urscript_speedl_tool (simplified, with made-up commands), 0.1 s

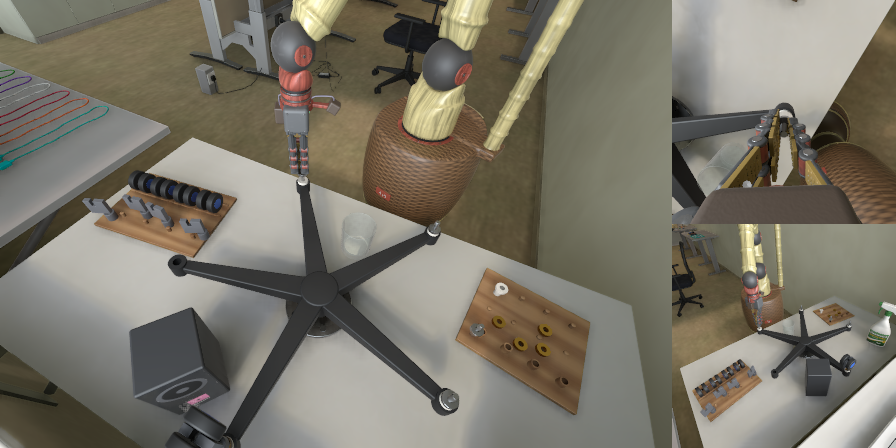R -64 510 601, 0 100 0, -4 0 100, 10. Base. Camera 679, 4 78 63, 100 -6 0

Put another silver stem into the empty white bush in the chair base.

speedl(in_tool([-0.009, 0.001, 0.028, 0.00, 0.00, 0.00]), a=5)
rq_move(255)
set_base([0.000, 0.000, 0.00])
